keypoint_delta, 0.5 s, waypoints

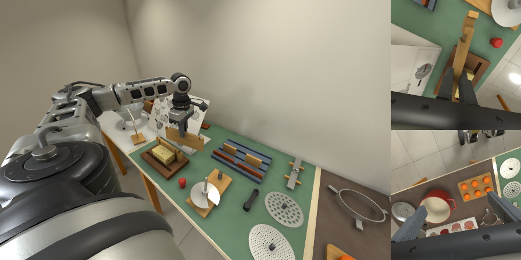R 395 72 -165, 0 100 0, -67 0 74, 110. L -51 324 455, 0 100 0, -47 0 -88, 11. Base. Head 48 34. Camera 504, 0 56 83, 100 0 0

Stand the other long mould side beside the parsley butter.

R500500500 L402546462503500512499500488 E499500
